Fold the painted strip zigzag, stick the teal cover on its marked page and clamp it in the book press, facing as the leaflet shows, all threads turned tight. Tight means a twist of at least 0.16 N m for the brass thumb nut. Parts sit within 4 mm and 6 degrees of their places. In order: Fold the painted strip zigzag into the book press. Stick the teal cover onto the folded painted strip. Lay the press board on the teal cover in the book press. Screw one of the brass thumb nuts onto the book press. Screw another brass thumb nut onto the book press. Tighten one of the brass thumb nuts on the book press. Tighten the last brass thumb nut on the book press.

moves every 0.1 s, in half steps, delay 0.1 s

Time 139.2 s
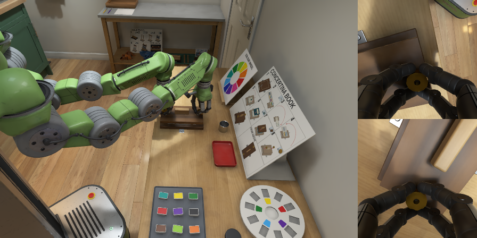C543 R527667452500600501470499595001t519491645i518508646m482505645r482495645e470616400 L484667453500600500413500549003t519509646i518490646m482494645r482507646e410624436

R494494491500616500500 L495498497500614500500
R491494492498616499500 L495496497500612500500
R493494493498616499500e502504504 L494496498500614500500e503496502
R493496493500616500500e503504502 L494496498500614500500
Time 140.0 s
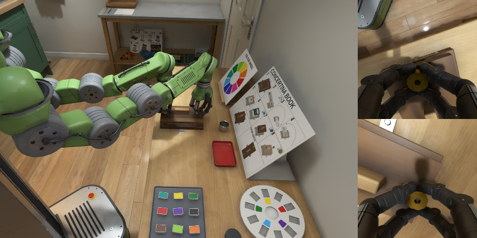C543 R527667452500600501598500521002t519492645i518510646m482505645r482497645e469611400 L484667452500600500554500584003t519510646i518491646m482495645r482507646e412627436

R493494496500616500500e505498503 L493496500500614500500
R493496496500616500500e503498502 L493496500500614500500e499492502
R492494494500618500500e503498502 L493496500501612498500
R493496496499616502500e503494502 L494498501500612500500e503502502
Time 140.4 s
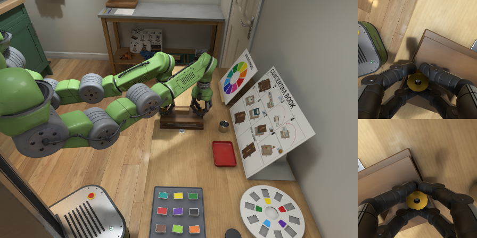C543 R527667452500600501581500441002t520491645i518509646m482504645r482497645e469612400 L484667452500600500598500518003t519510646i518491646m482495645r482507646e411627436

R493494496500612500500 L496496499500610500500
R493494496500602500500 L497496501500600500500
R492494497500564500500 L496496499500562500500
R494494498500526500500 L496496499500524500500
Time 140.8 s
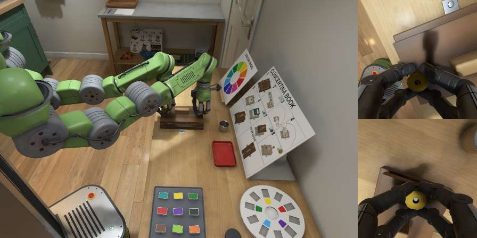C543 R527667451500600501526501404002t520490646i518508646m482503645r482496645e469609399 L484667452499600500588501453003t519510646i518491646m482495645r482507646e412628436

Lt499493497i500511495m500509496r500489496
Lt499495498i500509496m500507497r500491497
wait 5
Rt499505498i500491496m500494497r500507497 Lt499496498i500508497m500505497r500493497
R494494498500496500500t499500499i500498498m500502499r500499499 L496496499501498498500t499500499i500502498m500499499r500500498
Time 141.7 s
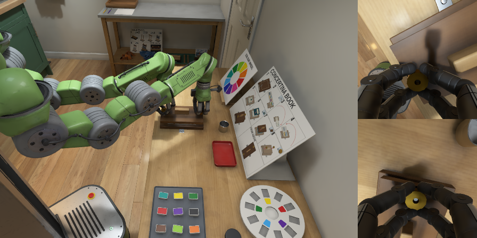C543 R527667451500600500524500403002t520490646i518508646m482503645r482496645e469609399 L484667452499600500588501452004t519510646i518490646m482495646r482507646e412628436

Rt499495500i500506500m500510501r500491501 L496496499501496498500t499505500i500496500m500491501r500507500
R494494498500486500500t499494501i500509501m500513502r500488502 L496496499500488500500t500506500i500494500m500489501r500510500
R494494498500446500500t499494501i500509501m500513502r500488502e504518505 L496496499498448499500t500506500i500493500m500489501r500510501
R496496499500402500500t499495501m500507501r500489502 L496498499498406499500t500503501m500493501r500506501
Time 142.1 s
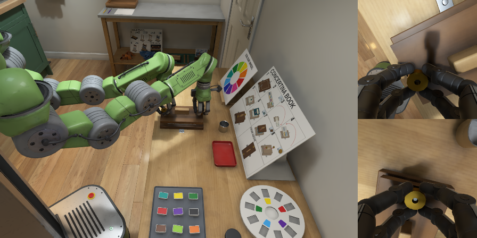C543 R527667451500600501532501405013t519485646i518514646m482513646r482488646e469610400 L484667452500600500591500459014t518515646i518485646m482486646r482514646e412628436

R496500499498380499500i500502500r500496500 L497500501500382500500i500498500m500498500r500502500
R496498499498376499500r500500499 L498496499500378500500
R496498499500374500500t500501500m500499500r500502500 L498498499500378500500r500499500
R497498498500374500500 L496498499500378500500i500501500
